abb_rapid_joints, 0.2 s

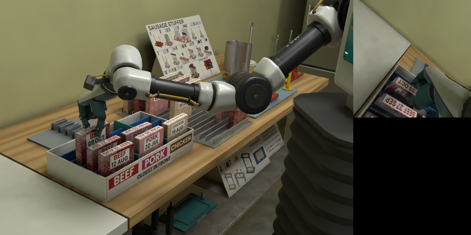R joints 45 -11 57 -35 -79 49, 643 -202 142, -3 2 -100, 72 -70 -3, 8, tips 15 30 124, 15 62 125, 7 45 63, -10 43 56, -22 42 51. Torso joints 448. Base. Camera 616 878 638, -16 -91 -39, -99 15 6
MoveAbsJ [44.8,-10.5,57.0,-34.6,-79.2,49.4], vmax, fine, tool0;
g_MoveTo 8.4;
Set_thumb [15.1,30.2,124.2];
Set_index [15.3,61.9,125.4];
Set_middle [6.6,45.4,62.7];
Set_ring [-10.0,43.4,55.6];
Set_little [-21.8,41.7,51.2];
Set_torso [448.0];
Set_base [0.0,0.0,0.0];

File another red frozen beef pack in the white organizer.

MoveAbsJ [43.7,-10.2,54.0,-35.0,-75.4,51.7], vmax, fine, tool0;
g_MoveTo 0.0;
Set_thumb [15.9,44.3,120.3];
Set_index [17.7,47.8,121.3];
Set_middle [6.6,45.0,63.1];
Set_ring [-10.3,42.8,55.7];
Set_little [-21.3,41.4,51.5];
Set_base [0.2,-0.2,0.0];
